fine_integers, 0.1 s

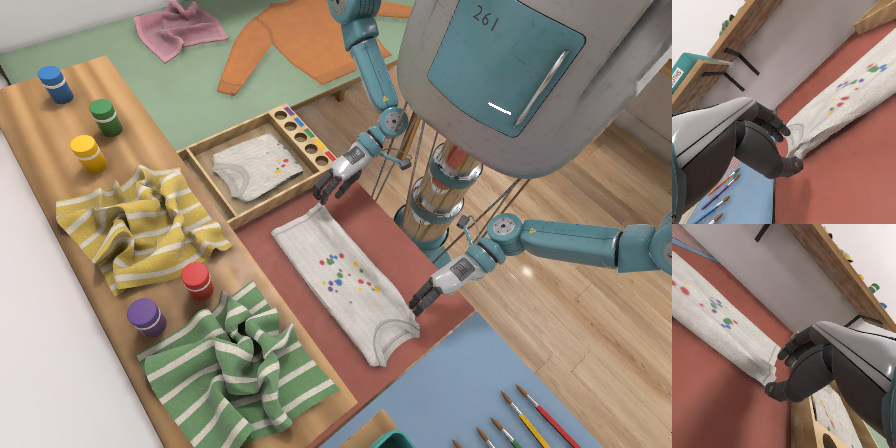R 270 -161 54, 39 -6 -92, 91 -13 39, 40, tips 15 19 124, 21 74 125, 4 74 125. L 315 161 53, 39 -5 -92, -91 12 -39, 40, tips 15 -19 124, 21 -75 126, 4 -74 125. Base. Camera 732 179 866, -44 -29 -85, -69 71 11
26979,-16098,5397,21242,18462,3736,4018,1498,1906,12443,2118,7430,12536,389,7418,12486,31475,16078,5339,-18742,21388,-4312,4047,1515,-1893,12434,2090,-7451,12574,410,-7430,12541,0,0,0

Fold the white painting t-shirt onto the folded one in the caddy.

26978,-16088,6744,21812,18977,2881,4060,1497,1844,12435,2114,7424,12538,393,7426,12482,31554,16025,6689,-19179,21903,-3401,4050,1536,-1903,12436,2093,-7505,12542,406,-7424,12545,1,0,0
